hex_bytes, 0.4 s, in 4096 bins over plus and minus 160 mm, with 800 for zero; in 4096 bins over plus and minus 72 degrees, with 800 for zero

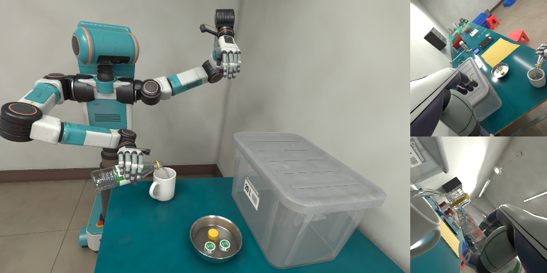R -175 425 584, 19 60 -78, 39 -77 -50, 28, tips 22 24 120, 20 70 122, 4 64 123, -12 70 119, -29 76 107. L 78 104 880, 0 100 0, -24 0 97, 93, tips 15 10 122, 21 -103 119, 4 -105 123, -13 -106 119, -28 -102 98. Camera 541, 5 40 92, 99 -11 0

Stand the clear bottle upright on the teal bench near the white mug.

83C7B7838836916956DB4800800800800800800800800800800800800800800800800800800800800800000800800800800800800800800800800800800800800800
